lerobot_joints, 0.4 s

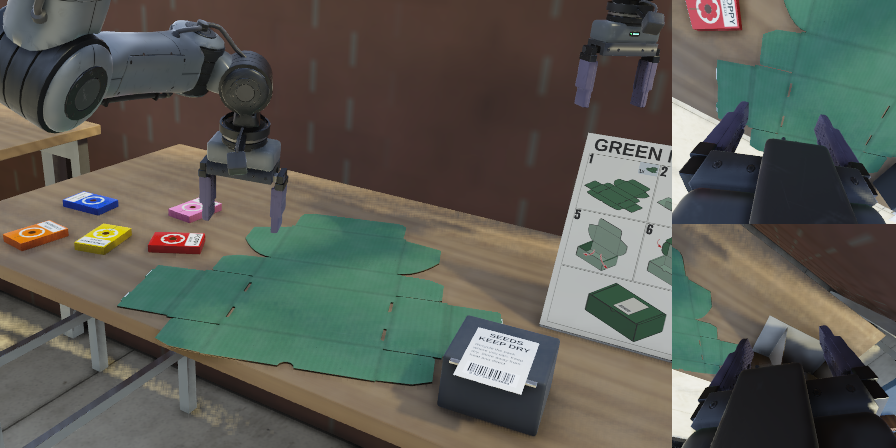R joints 79 70 -100 97 -71 -6 116, 425 -449 297, 0 0 -100, 0 -100 0, 94. L joints 7 24 -31 96 -65 -70 75, 379 163 131, 16 1 -99, -38 -92 -7, 94. Torso joints 668. Base. Camera -575 251 525, 90 -22 -39, -22 -98 5
{"right_j1.pos": 79.3, "right_j2.pos": 70.4, "right_j3.pos": -99.6, "right_j4.pos": 97.2, "right_j5.pos": -70.8, "right_j6.pos": -5.9, "right_j7.pos": 116.1, "right_grip.pos": 100, "left_j1.pos": 6.5, "left_j2.pos": 23.7, "left_j3.pos": -31.5, "left_j4.pos": 95.9, "left_j5.pos": -64.5, "left_j6.pos": -70.0, "left_j7.pos": 74.9, "left_grip.pos": 100, "t1.pos": 668.1, "forward.pos": 0.0, "left.pos": 0.0, "turn_left.pos": 0.0}

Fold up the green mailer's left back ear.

{"right_j1.pos": 79.2, "right_j2.pos": 70.3, "right_j3.pos": -99.7, "right_j4.pos": 97.0, "right_j5.pos": -70.7, "right_j6.pos": -6.0, "right_j7.pos": 116.0, "right_grip.pos": 100, "left_j1.pos": 6.4, "left_j2.pos": 28.7, "left_j3.pos": -30.1, "left_j4.pos": 93.5, "left_j5.pos": -78.3, "left_j6.pos": -61.7, "left_j7.pos": 82.8, "left_grip.pos": 100, "t1.pos": 669.4, "forward.pos": -0.3, "left.pos": -0.1, "turn_left.pos": 0.0}
